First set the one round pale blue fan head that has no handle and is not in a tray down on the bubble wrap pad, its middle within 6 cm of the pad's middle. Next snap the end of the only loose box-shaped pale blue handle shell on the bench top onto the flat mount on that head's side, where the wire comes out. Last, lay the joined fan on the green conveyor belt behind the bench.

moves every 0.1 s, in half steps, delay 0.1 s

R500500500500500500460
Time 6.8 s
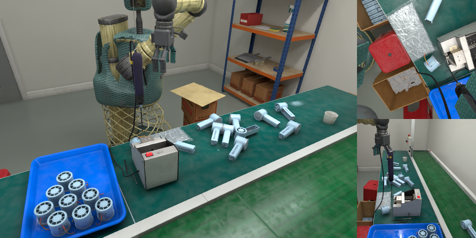C531 R490574476500600499472499404112e526529590

R503516479497492506460
R510542444497482516460
R515560420496476523478
R515564411494474524500
R512560417493472523500
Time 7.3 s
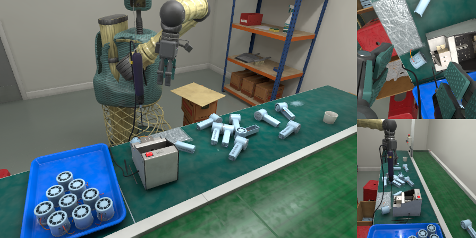C531 R492584463488599496486494401068e529533582

R512558417493472523500
R515562414491472525500
R514562416491472525500e526550453
R508562432493472523500
R496562453493474523500
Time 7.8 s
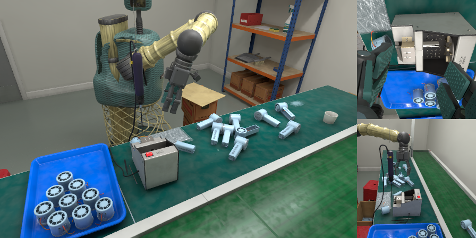C531 R496600441469594485514489402068e537546567

R484566488491474522500
R470568521491474522500
R460568545493474523500e529534564
R455570556493474523500
R452572562494474522500
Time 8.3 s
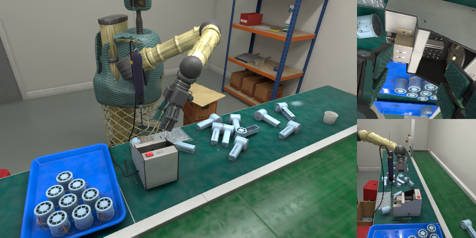C531 R489619442455584471539489409068e544558572

R452572562494476522500
R452570562494476522500
R452572562494476522500e513526560
R455570559494478522500e508520551
R459564555495478520500
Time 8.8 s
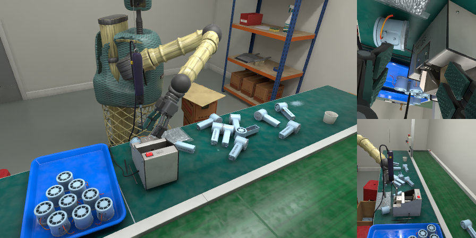C531 R476639458448572454561494421069e549566590

R462568552502484518500e501504525
R465576542511488518500e497496500
R501508493501500501500e500500500
R509502475507506498500e511522488
R503502479510504504505
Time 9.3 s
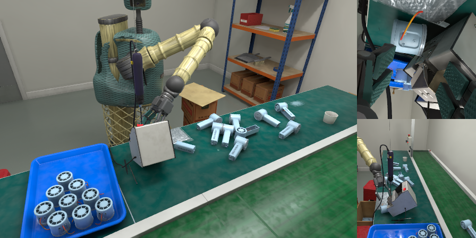C531 R473640465451563440568484429067e547561601

R495508503
hold
hold
hold
hold
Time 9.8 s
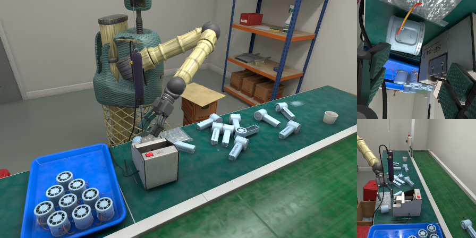C531 R472641464449565444568490427073e549564598

hold
hold
hold
hold
hold
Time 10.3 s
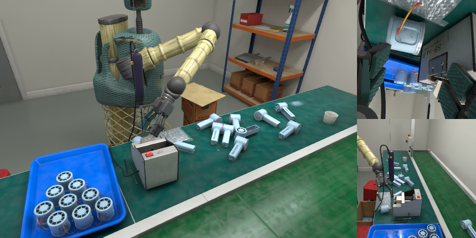C531 R472641464449565444568490427073e549564598

hold
hold
hold
hold
hold
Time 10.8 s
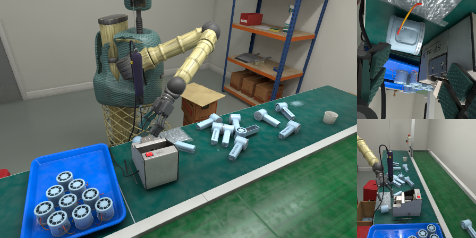C531 R472641464449565444568490427073e549564598

hold
hold
Re501496499
R500502500e503492494
Re504486493
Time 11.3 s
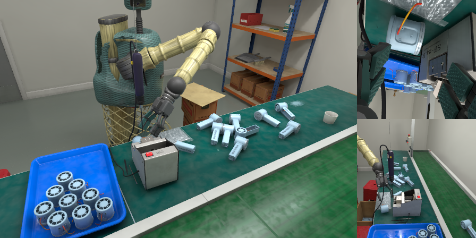C531 R472641464449565444568490427073e549564598

Re504482490
Re504478490
Re505476488
Re505474486
Re506472484
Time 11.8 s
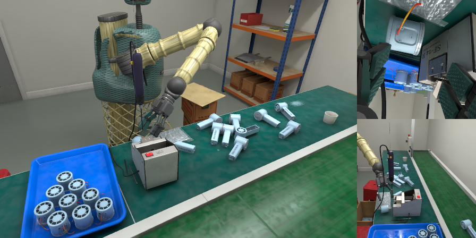C531 R472642464449565444568490427073e550559596

Re505470483
Re505468483
Re505470483
Re505470483
R499500501e503470481
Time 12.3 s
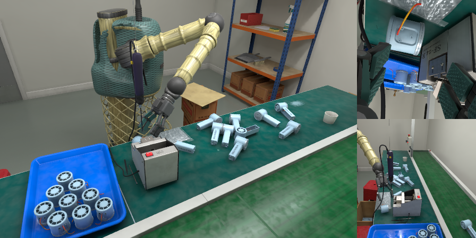C531 R473642464449565444568490427073e551552591

Re503470481
Re503470481
R501498501e502476486
Re502482489
R500498500
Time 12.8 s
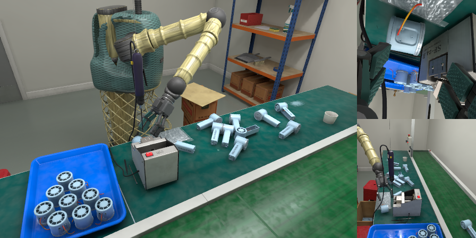C531 R472642464449565444568490427073e552545587

hold
hold
hold
hold
hold
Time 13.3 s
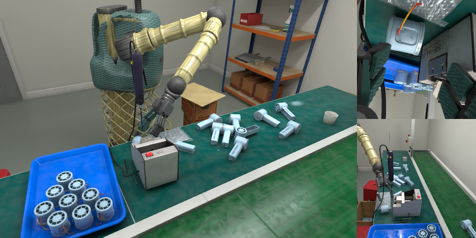C531 R472642464449565444568490427073e552544586

hold
hold
R489522509510502501495
R480546514518504500492
R475554507518504500500e492488437
R474548499514502499500e489486431
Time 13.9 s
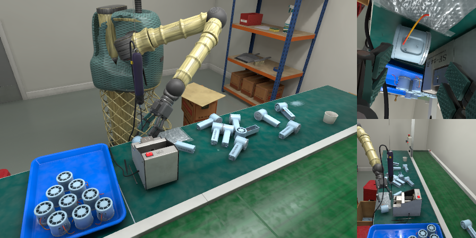C531 R470646465448569449567495426065e552544582

R475538491e488490436
R476532484e488492438
R482524484e489492450
R488516489e490494464
hold
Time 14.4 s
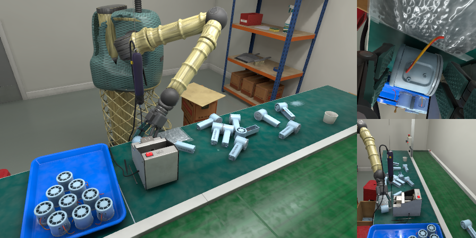C531 R464657462448572454566500425065e550542565

hold
hold
R500500500500500500477
hold
R499498501
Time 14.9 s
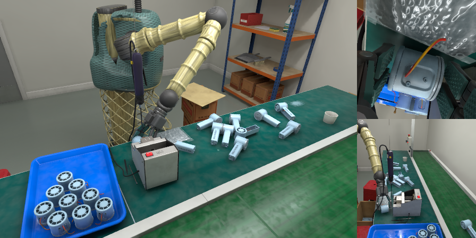C531 R464658462448572454566500425064e549542563

hold
hold
hold
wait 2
R519478512504498498500
R539460522510496495500
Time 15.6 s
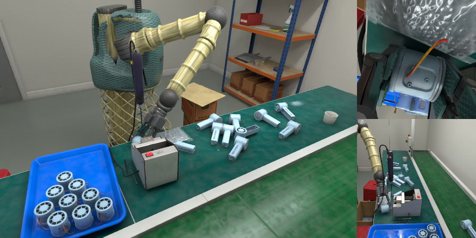C531 R463658462448572454566500425051e549541563

R561464531516492491500
R573480533523488486500e473428527
R580492531527484484500e462418512
R580498531530484484500e457420497
R568498529532484483500e450422474
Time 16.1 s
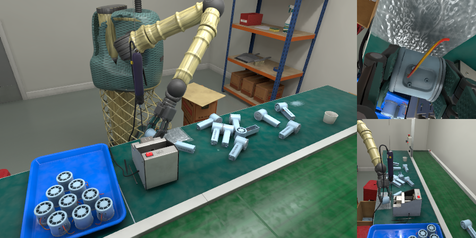C531 R480651469459583462573506432051e545527574

R552498523533484481500
R531500514533482481500
R515502508532484483500
R506502505530484481500
R504500504530484481500e417442407
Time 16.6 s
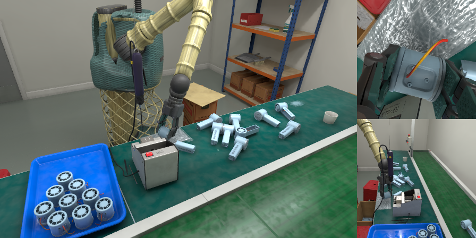C531 R491651474476596483584512446051e530508561

R502500504532484483500
R500500503532484483500
R501498501530484481500
R500498503529484483500
R502498504530484484500e434492427
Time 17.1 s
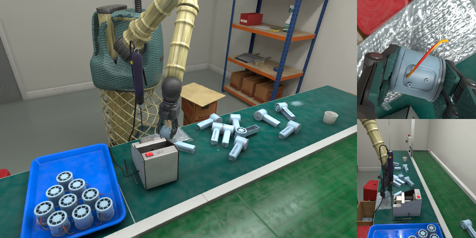C531 R492651475493599509592510463051e510497539

R502498504530484484500
R502498504532484483500
R500500503529484483500
R502506504523488486500
R500510503518492489500e489524461
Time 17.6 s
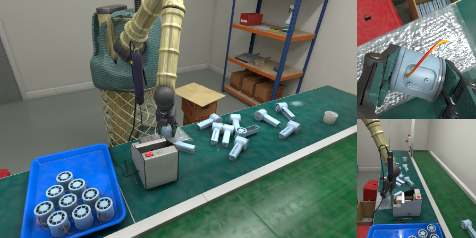C531 R492651476504593536598504480051e494497520

R501516501511494494500e514528478
R501520501e521526489
R500518503
R499512501
hold
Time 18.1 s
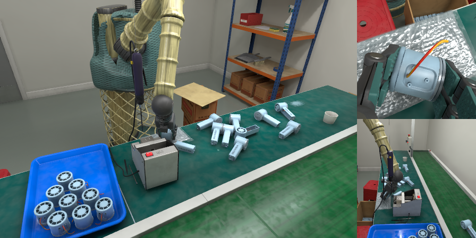C531 R493656476506589545599500485051e495503514

hold
hold
R500500500500500500515
hold
hold
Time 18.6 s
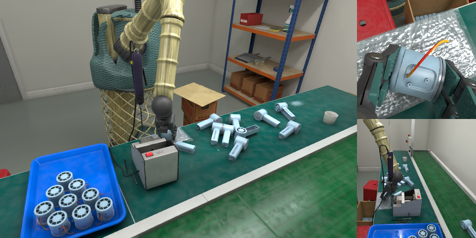C531 R492656476506589545599500485052e495504514

hold
R500484494
R499458480
R497444473
R496446475
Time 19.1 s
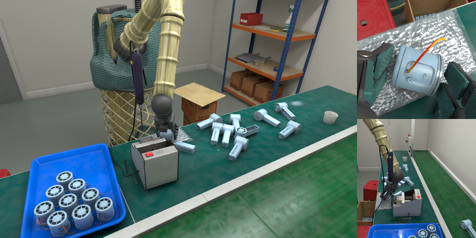C531 R492652474506589545599500485067e495502515

R498460482e489484509
R498474487
R498484493
hold
hold
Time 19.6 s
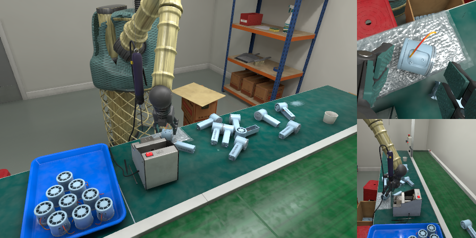C531 R491643469506589545599500485066e493498518

hold
hold
Re514506505
R500498500e540518515
Re559528524
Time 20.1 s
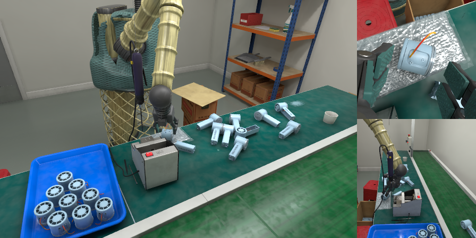C531 R492643469507589545599500485066e494499519

Re565534526
Re565538526
Re564542525
Re562544526
Re561548525
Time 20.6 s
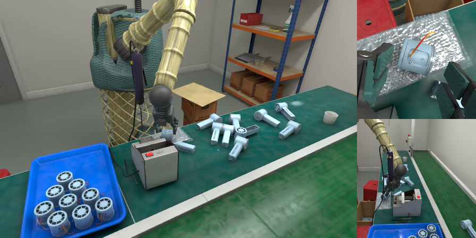C531 R492642469506589545599500485067e511508526

R497498500e559552524
Re558556525
Re555558522
R501500501e539542516
Re516518506
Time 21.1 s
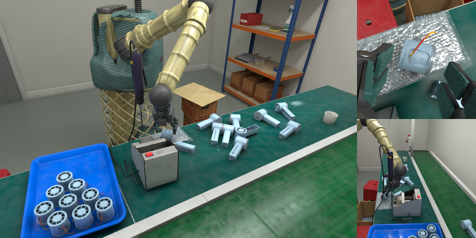C531 R491642469506589545599501485066e527522532

hold
hold
hold
R507496495500484500480
R512494489500468500500
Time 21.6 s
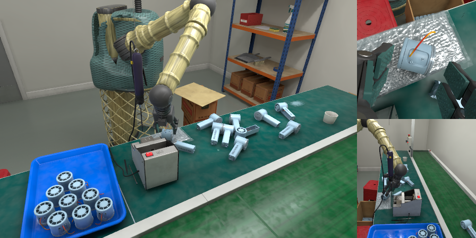C531 R492642469506589545599500487066e529524533

R515492486501462501500
R515492486501462501500
R515492486501462501500
R515492489500462500500
R516492488501462499500
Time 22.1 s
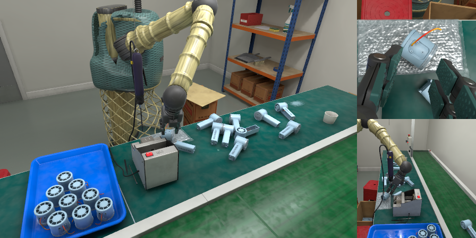C531 R496641465489588545598501522046e531526536

R516492488503462500500
R515494486501462501500
R515494486500464500500
R518496489500464500500
R523500489501462501500
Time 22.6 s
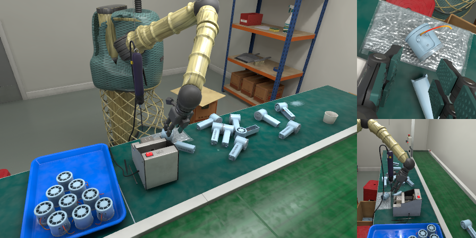C531 R500639462473588540584501555046e533527539

R532506488501462501500
R538512488500462500500
R543518488500462500500
R546520490501462501500e528534525
R552520490500464500500e537550533
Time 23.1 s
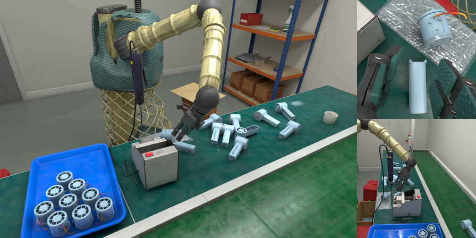C531 R510642458460587529559501581046e538530544

R551522494500468500500e530542530
R542518498500476500500e518524519
R528512498500486500500
R516508501500492500500
hold
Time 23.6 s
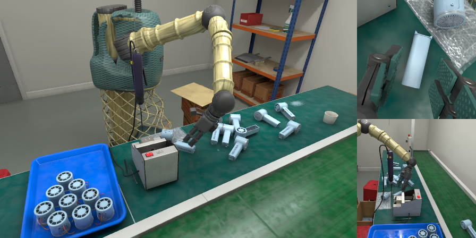C531 R521647457454586519539500592046e544539550

hold
hold
hold
R490518505500502500496
R479538508
